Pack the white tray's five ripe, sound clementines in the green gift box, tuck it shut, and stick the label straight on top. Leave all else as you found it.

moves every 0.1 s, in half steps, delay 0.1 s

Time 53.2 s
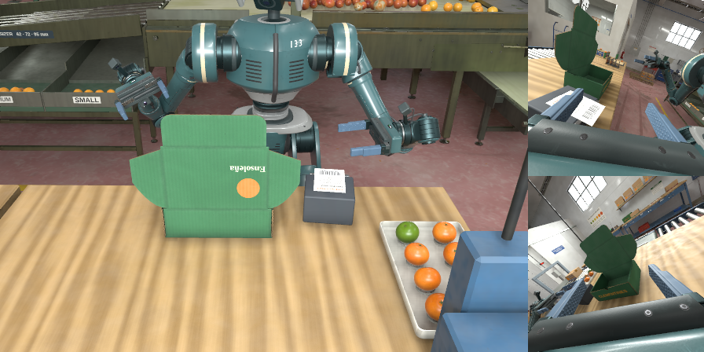C530 R426620553541507409414537465110e410668657 L555635537401507484484491598110e603669611

hold
R500496500 L500496500
R500488500e500486500 L500486500e500486500
R500474500e502474501 L500474500e500472500
R500464500e502462501 L500464500e500462500
R500454500e497458497 L500456500e501458498
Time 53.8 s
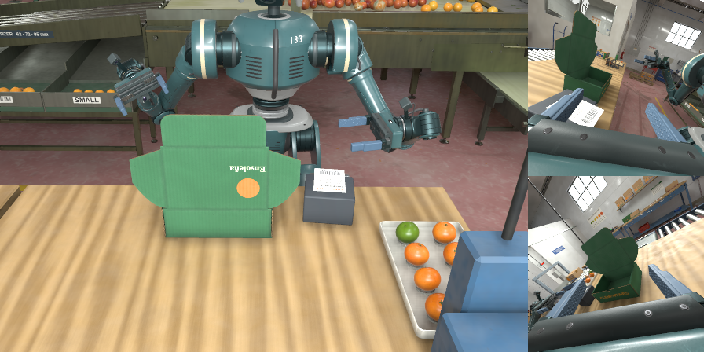C530 R426614553541507409414537465110e410663656 L555629537401507484484491598110e604664611

R500448500e491454495 L500446500e501454496
R500454500e494456498 L500452500e501458498
R500458500e500460500 L500460500e500460500
R500460500e502460501 L500462500e499460502
R500460500e502460501 L500460500e499460502
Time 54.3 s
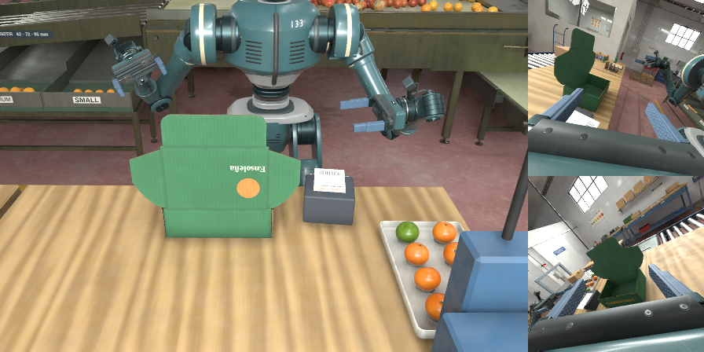C530 R426603553541507409414537465110e409653656 L555617537401507484484491598110e604654610

R500460500e502460501 L500460500e500458500
R500460500e502460501 L500460500e500460500
R500458500e498458499 L500458500e500460500
R500460500e500460500 L500460500e500460500
R500462500e502460501 L500460500e500460500
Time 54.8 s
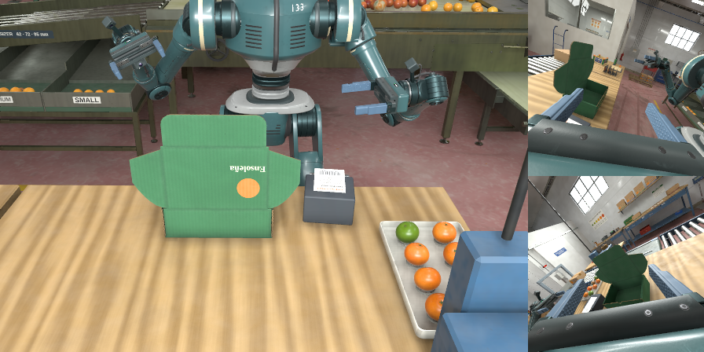C530 R426590553541507409414537465110e409640656 L555605537401507484484491598110e604641610

R500460500e502460501 L500462500e499460502
R500460500e502460501 L500460500e499460502
R500464500e505462504 L500464500e499460502
R500476500e510468507 L500474500e498466506
R500488500e507482506 Le497482503
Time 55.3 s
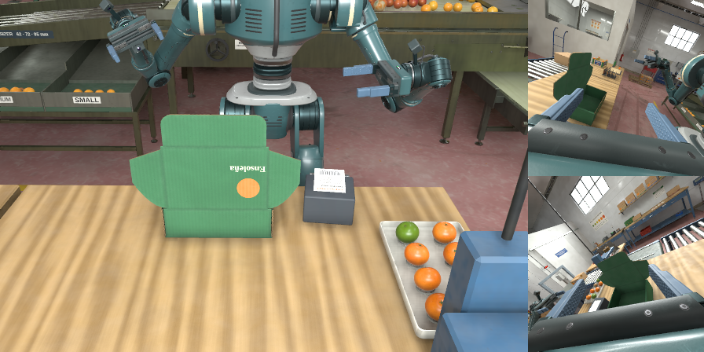C530 R426581553541507409414537465110e410629656 L555595537401507484484491598110e604630611

L500498500
hold
hold
hold
hold
B505502495
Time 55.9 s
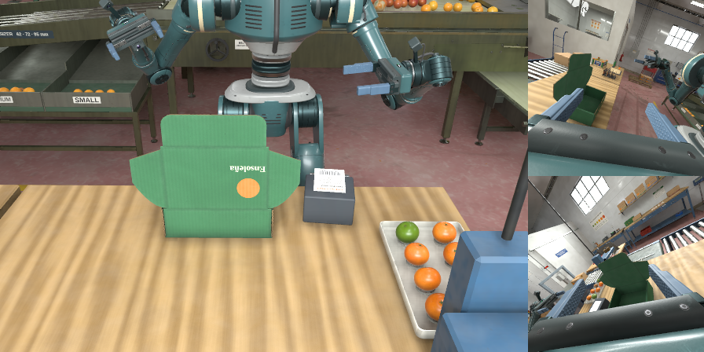C530 R426580553541507409414538465110e410628657 L555595537401507484484491598110e603630611

B517505484
B531509471
B543512461
B551514453
B554515450
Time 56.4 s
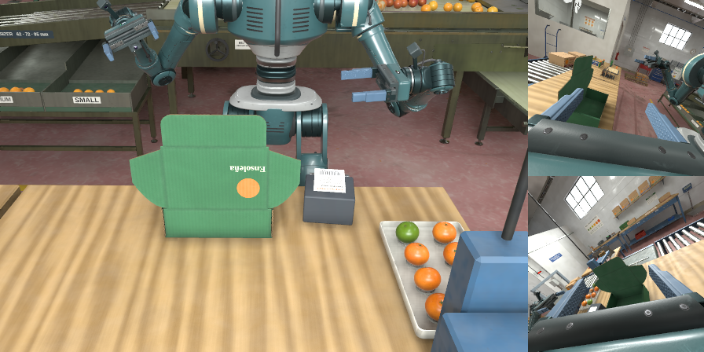C530 R422580547531507405411537473110e418628650 L549595519400507494493491599110e604630582

B552514452
B546512457
B534509468
B521506480
hold
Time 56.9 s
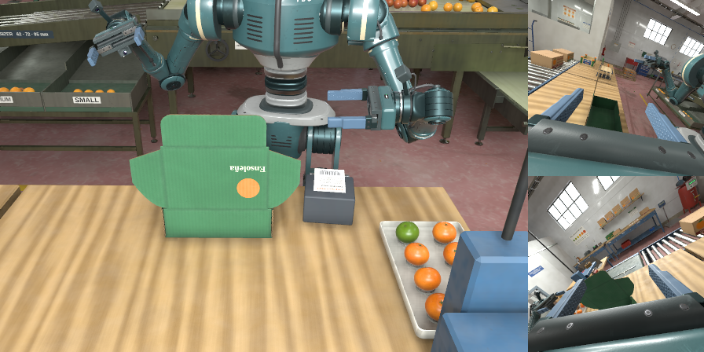C530 R414580536516507402408538488110e426628641 L535595489401507510509490599110e600630547

hold
R498518491509496507460 L511510497502494492460 B500500500
R496540472518492511460 L525528486505486483460
R494554457525490515460 L536540477505482474463
R493556459528488518460 L540540478506480473500
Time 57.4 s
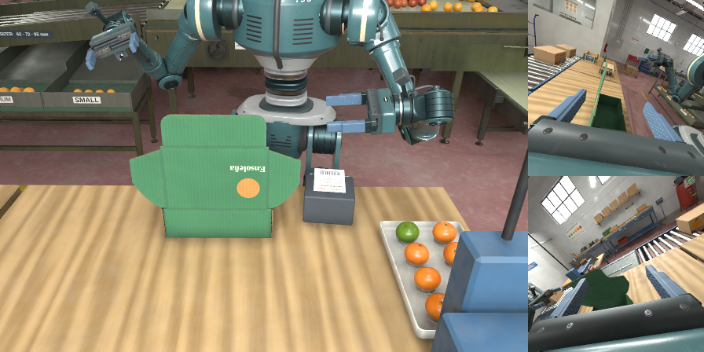C530 R413586532519517403407534487091e419625640 L538599486401515504502488599091e606628549

R491560460530488519468 L541540480506478471500
R492562456530488519500 L541544478508478471500
R492562454530486519500 L544546477508478471500
R491560458528486518500 L544542477508478473500
R491560460528488518500 L543542479506478471500
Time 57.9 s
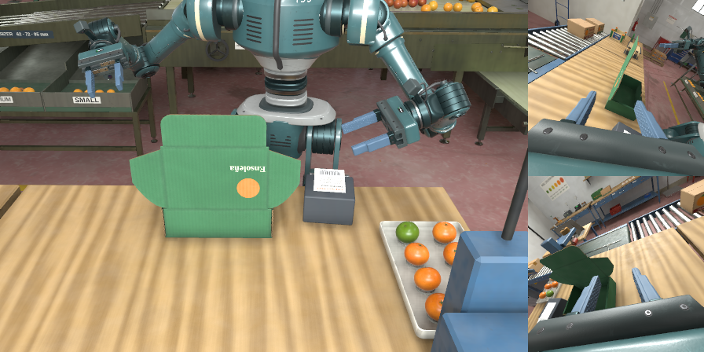C530 R411603520525546415404521483055e401612632 L550611480410541486478484596068e616623552

R491558460528488520500 L543542479506478471500e523484508
R491556458528488520500 L545542480508478473500
R491558458530488519500 L545542480508480473500
R489554466527490516500 L541538480506482473500
R488546470523490515500e486486438 L538534484505482476500
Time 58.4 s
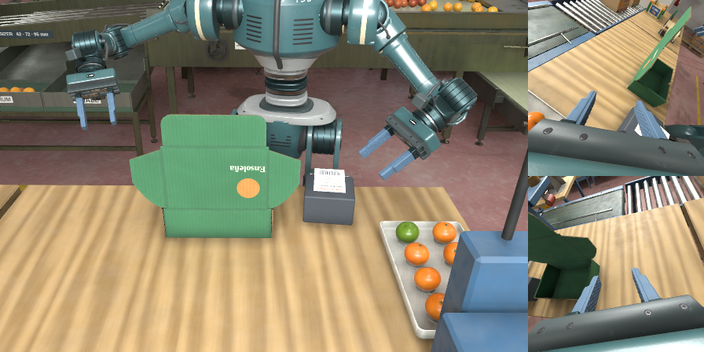C530 R409618510524570432403510476055e388595620 L561621475426562474457486589068e621619554

R490546470523490515500e507534425 L537534486505482476500
R491554464526488518500e516548415 L542536483508480473500
R493552465526488518500 L545540480508478471500
R496538472519492514500 L547540480506478473500
R497522482512494508500 L547538482506480473500
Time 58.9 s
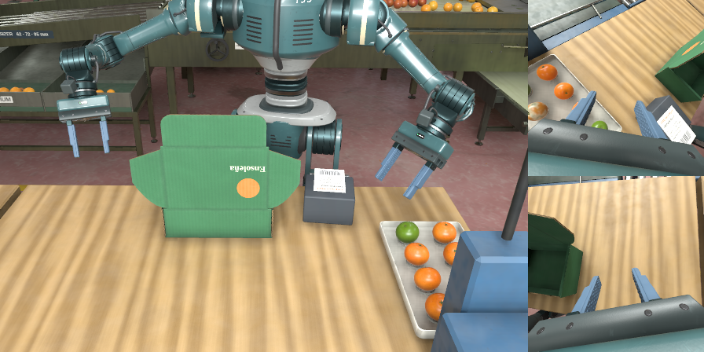C530 R405633500517588455406501467055e389601597 L573632469453581466437495577068e625615553

R498508491 L546538484508480471500
R501502498 L548538485508478471500
L549536483506478473500
L544534485505480474500
L532526488504486478500
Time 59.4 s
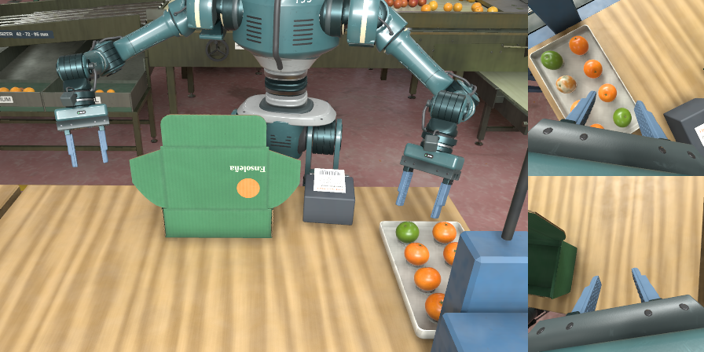C530 R405635499516590459406500465055e390601595 L587643464482592465423509563068e625612549

L521516493504490487500
hold
L502502501
hold
hold
L490526499
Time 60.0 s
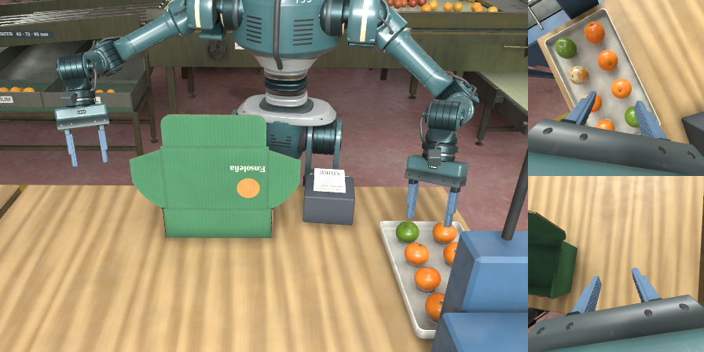C530 R405635499516590458406500465055e390601595 L590646463492594466420514559068e625612548

L484554499500500500497e481526507
L482574491
L487578482
L491566481
L496546484
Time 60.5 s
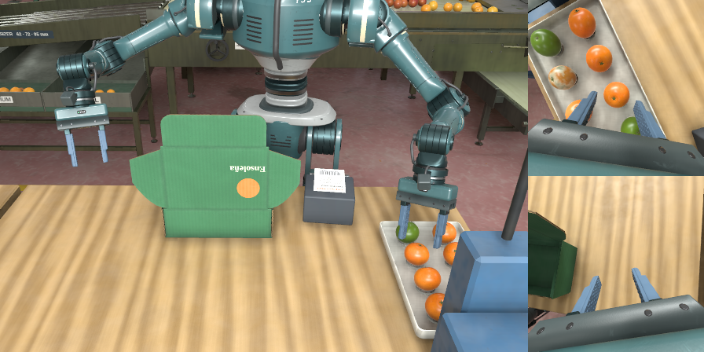C530 R405635499516590458406500465055e390601595 L587662460492594467420514559065e618619548

L498524491
L499506498498500499497
hold
L499500502500500500497
L500500500500500500497
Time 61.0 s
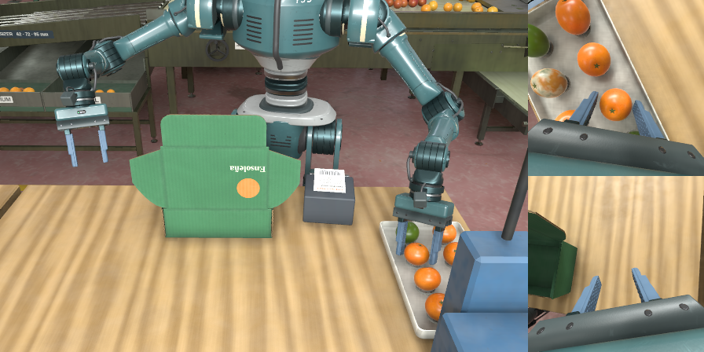C530 R405635499516590458406500465055e390601595 L586667459493594466420515558061e617619548

L500500500500500500497
L500500500500500500497
L500500500500500500497
L500500500500500500497
L500500500500500500497
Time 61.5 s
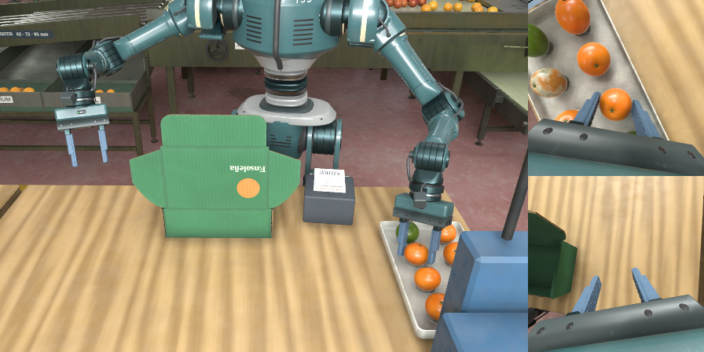C530 R405635499516590458406500465055e390601595 L586667459492594466420515558053e617619548

L500500500500500500497
L500500500500500500497
hold
L500494500500500500497
L501468502
L503438505
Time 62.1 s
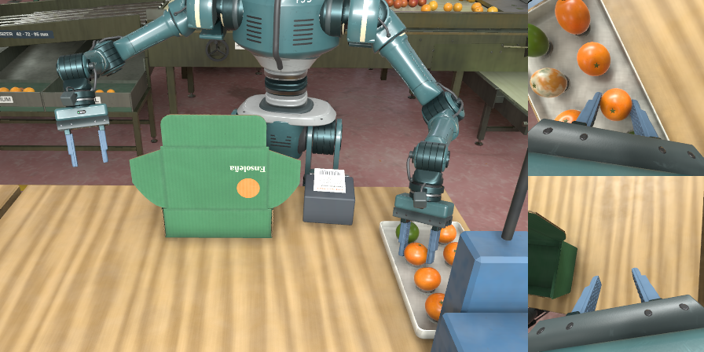C530 R405635499516590458406500465055e390601595 L586666459493594466420515559049e618619548

L502416509
L504408509500500500497e515476490
L502420507e510480488
L500444506e505486489
L501472502
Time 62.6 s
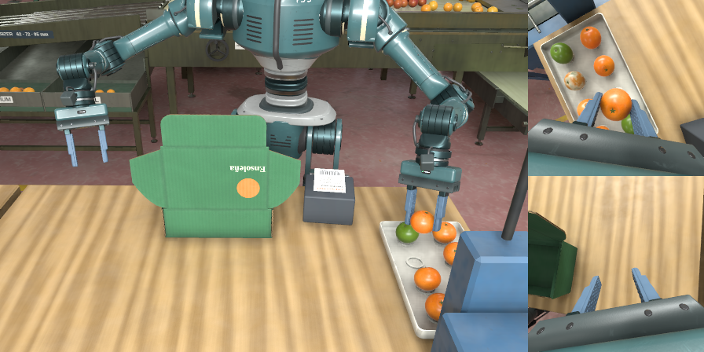C530 R405635499516590458406500465055e390601595 L587644461492594466420515558048e622613545

hold
L500500500
hold
L495500503
L472498517500504500500
L445498532500508500500
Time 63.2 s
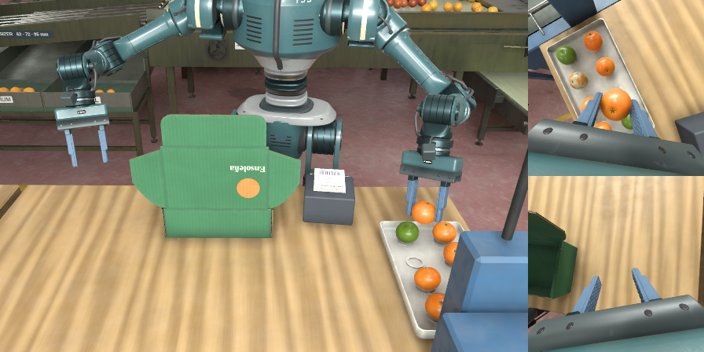C530 R405635499516590458406500465055e390601595 L587642461492594466420515558048e622613545

L423496543500510500500
L411494550500512500500
L406494552500514500500
L409494551500514500500e463524490
L409494551500512500500e460524487
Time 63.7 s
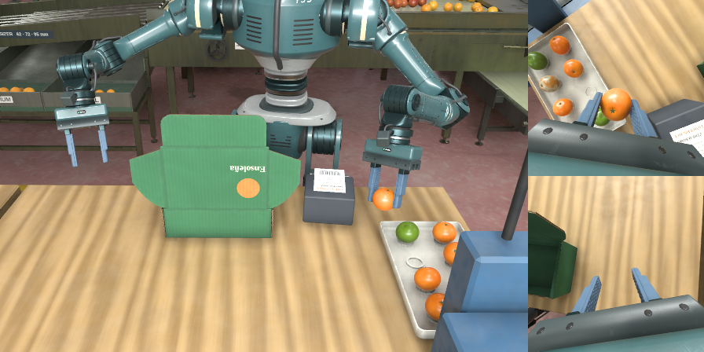C530 R405635499516590458406500465055e390601595 L564641475489594467428515567048e616618544

L408494553500512500500e471506477
L408494553502514501500e476494468
L409494551502514501500e477484458
L405496550500512500500e467484455
L403494547500512500500e456484450
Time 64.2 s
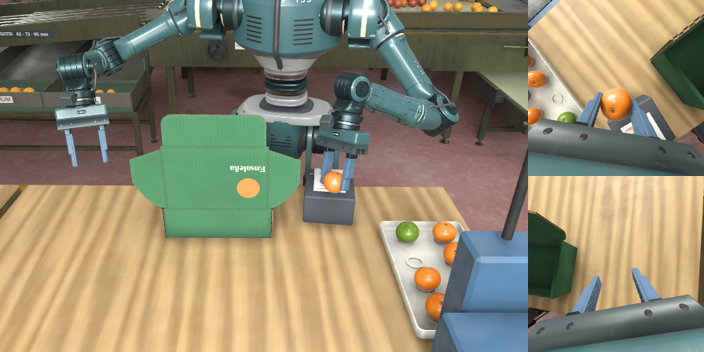C530 R405635499516590459406500465055e390601595 L538640489486594469436515576048e607617535

L401494541500514500500e447480445
L401494532500514500500e437478445
L397494525500514500500e425478448
L397494519500514500500e421472450
L397492512502514501500e413476461
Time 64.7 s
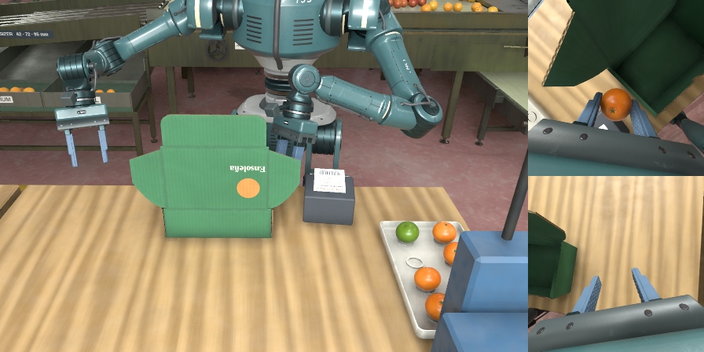C530 R405635499516590458406500465055e390601595 L510638499482594470447516583048e588611521

L396492506502512501500
L395492497500512500500
L393492495498514501500
L396492493499514502500
L402492493500512500500
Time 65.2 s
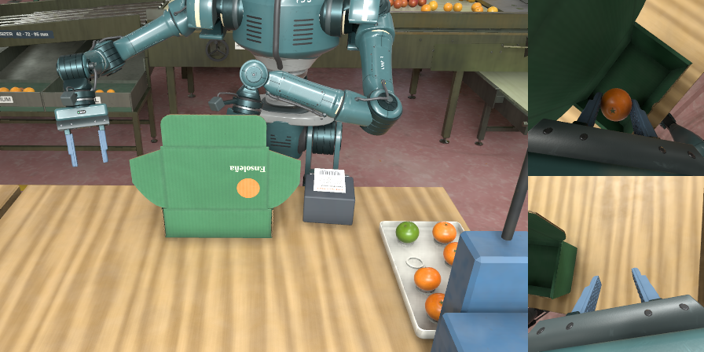C530 R405635499516590458406500465055e390601595 L481637500479594473457516589048e562606516

L419494492500510500500
L441496494499508502500
L470498498
L492498500
hold
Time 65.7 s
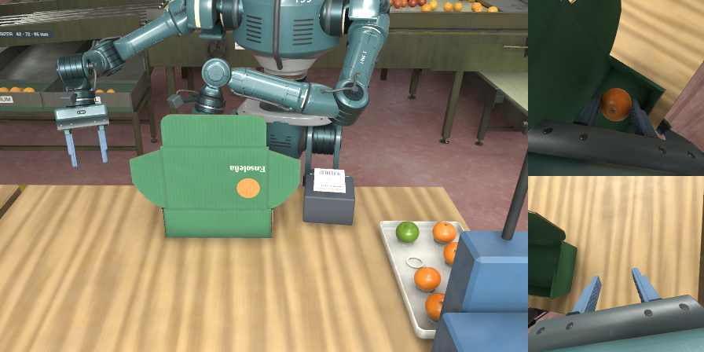C530 R405635499516590458406500465055e390601595 L465636499477594475464516592048e550602517

hold
L497530495
L494562490
L492584485
L490592485500498500500
